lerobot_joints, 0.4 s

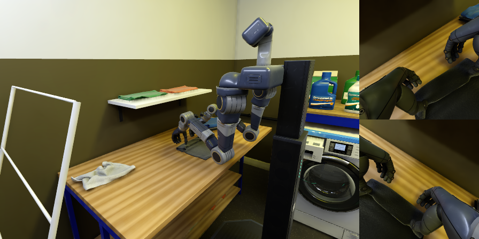R joints 19 18 -30 99 15 -78 12, 508 -111 850, -5 21 -98, 99 11 -3, 43, tips 15 17 124, 21 76 125, 4 76 125, -13 77 122, -27 78 109. L joints -39 21 27 95 -3 -77 9, 511 31 847, -6 -20 -98, -99 11 4, 43, tips 15 -18 124, 21 -76 125, 4 -76 126, -13 -76 122, -28 -78 109. Torso joints 580. Base. Camera -273 947 1354, 63 -72 -28, -76 -65 -3
{"right_j1.pos": 19.5, "right_j2.pos": 18.1, "right_j3.pos": -29.9, "right_j4.pos": 99.2, "right_j5.pos": 15.5, "right_j6.pos": -77.9, "right_j7.pos": 11.8, "right_grip.pos": 45, "right_thumb_x.pos": 15.1, "right_thumb_y.pos": 17.5, "right_thumb_z.pos": 124.1, "right_index_x.pos": 20.8, "right_index_y.pos": 75.6, "right_index_z.pos": 124.8, "right_middle_x.pos": 3.9, "right_middle_y.pos": 75.7, "right_middle_z.pos": 125.0, "right_ring_x.pos": -12.6, "right_ring_y.pos": 76.6, "right_ring_z.pos": 122.0, "right_little_x.pos": -27.2, "right_little_y.pos": 78.2, "right_little_z.pos": 109.1, "left_j1.pos": -39.4, "left_j2.pos": 21.3, "left_j3.pos": 26.6, "left_j4.pos": 94.6, "left_j5.pos": -2.7, "left_j6.pos": -77.4, "left_j7.pos": 8.7, "left_grip.pos": 45, "left_thumb_x.pos": 15.2, "left_thumb_y.pos": -18.0, "left_thumb_z.pos": 124.3, "left_index_x.pos": 20.9, "left_index_y.pos": -75.8, "left_index_z.pos": 125.3, "left_middle_x.pos": 4.4, "left_middle_y.pos": -75.7, "left_middle_z.pos": 125.5, "left_ring_x.pos": -12.8, "left_ring_y.pos": -76.2, "left_ring_z.pos": 121.8, "left_little_x.pos": -27.9, "left_little_y.pos": -78.5, "left_little_z.pos": 108.8, "t1.pos": 580.1, "forward.pos": 0.0, "left.pos": 0.0, "turn_left.pos": 0.0}

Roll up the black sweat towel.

{"right_j1.pos": 18.8, "right_j2.pos": 20.1, "right_j3.pos": -29.7, "right_j4.pos": 94.9, "right_j5.pos": 16.7, "right_j6.pos": -78.9, "right_j7.pos": 11.8, "right_grip.pos": 45, "right_thumb_x.pos": 15.3, "right_thumb_y.pos": 16.9, "right_thumb_z.pos": 123.8, "right_index_x.pos": 20.8, "right_index_y.pos": 75.8, "right_index_z.pos": 124.6, "right_middle_x.pos": 3.9, "right_middle_y.pos": 75.6, "right_middle_z.pos": 124.6, "right_ring_x.pos": -12.5, "right_ring_y.pos": 76.7, "right_ring_z.pos": 121.9, "right_little_x.pos": -27.8, "right_little_y.pos": 78.1, "right_little_z.pos": 109.8, "left_j1.pos": -37.9, "left_j2.pos": 23.2, "left_j3.pos": 26.8, "left_j4.pos": 90.2, "left_j5.pos": -2.0, "left_j6.pos": -78.3, "left_j7.pos": 7.1, "left_grip.pos": 45, "left_thumb_x.pos": 15.3, "left_thumb_y.pos": -17.5, "left_thumb_z.pos": 125.1, "left_index_x.pos": 20.9, "left_index_y.pos": -75.6, "left_index_z.pos": 125.3, "left_middle_x.pos": 4.0, "left_middle_y.pos": -76.6, "left_middle_z.pos": 125.6, "left_ring_x.pos": -12.2, "left_ring_y.pos": -75.5, "left_ring_z.pos": 121.6, "left_little_x.pos": -27.8, "left_little_y.pos": -78.5, "left_little_z.pos": 108.8, "t1.pos": 580.1, "forward.pos": 0.0, "left.pos": 0.0, "turn_left.pos": 0.0}
